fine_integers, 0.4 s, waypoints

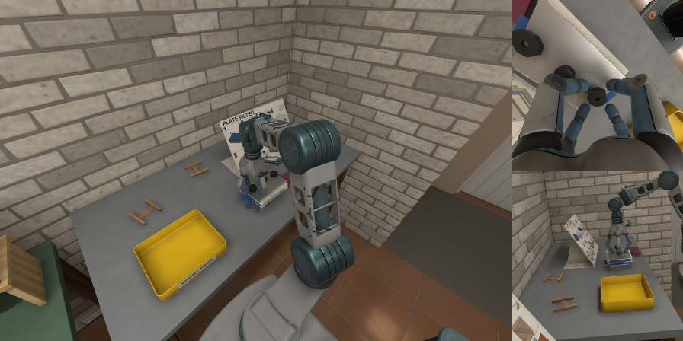R 429 -281 108, 0 0 -100, 4 100 0, 48, tips 0 -33 157, 33 0 158, 0 34 157, -34 0 158. Base. Camera 1 105 704, 55 -51 -66, -69 -73 0
42914,-28057,10819,-665,-31378,-40,4758,0,-3307,15687,3319,0,15755,0,3351,15704,-3384,0,15763,0,0,0

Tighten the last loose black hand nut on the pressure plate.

42991,-28035,10488,13094,-28555,26,3772,0,-2557,15787,2419,0,15755,0,2551,15804,-2484,0,15763,-7,-2,1
